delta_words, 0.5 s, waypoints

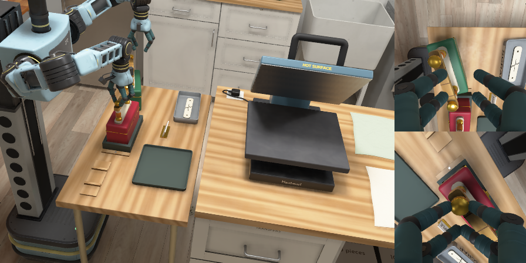R -210 882 1291, 0 100 0, -72 0 70, 18, tips 18 -17 130, 19 17 130, -19 6 127, -19 -5 127. L -175 829 1635, 0 100 0, 99 0 -13, 35, tips 18 26 131, 19 -25 131, -19 -25 131, -19 25 131. Base. Camera 1090, 5 61 79, 100 -9 0

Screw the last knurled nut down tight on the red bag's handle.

R right 5 up 1 near 12 cw 41 close 1t500499500i500502500m500501500r500498500 L right 0t500499500i500500500m500500500r500500500 B500500500
